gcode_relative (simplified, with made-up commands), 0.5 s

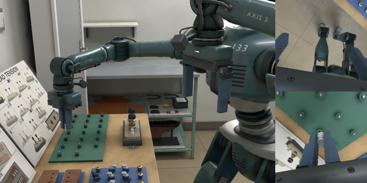R 564 -273 89, 1 0 -100, -59 80 0, 12. L 359 211 300, 0 0 -100, 0 -100 0, 110. Base. Camera 772 729 518, -42 -86 -30, -90 44 -1

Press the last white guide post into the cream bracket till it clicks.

T1 G91 G1 X-137.3 Y-32.4 Z27.6 A0.0 B0.0 C0.0 S6.8
